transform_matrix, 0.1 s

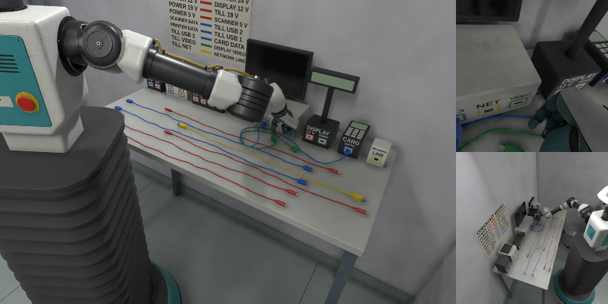R 361 -653 51, 26 20 -95, 28 -95 -12, 19, tips 15 23 124, 15 72 126, 6 43 74, -10 40 66, -21 39 60. Base. Camera -674 -466 695, 81 1 -59, 3 -100 3
matrix: 0.924 0.281 0.260 0.361 0.234 -0.952 0.198 -0.653 0.303 -0.122 -0.945 0.051; gripper: 0.019; thumb: 0.015 0.023 0.124; index: 0.015 0.072 0.126; middle: 0.006 0.043 0.074; ring: -0.010 0.040 0.066; little: -0.021 0.039 0.060
base: 0.000 0.000 0.000

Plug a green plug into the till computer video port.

matrix: 0.918 0.326 0.223 0.365 0.269 -0.930 0.252 -0.643 0.290 -0.172 -0.942 0.049; index: 0.015 0.071 0.125; middle: 0.006 0.044 0.074
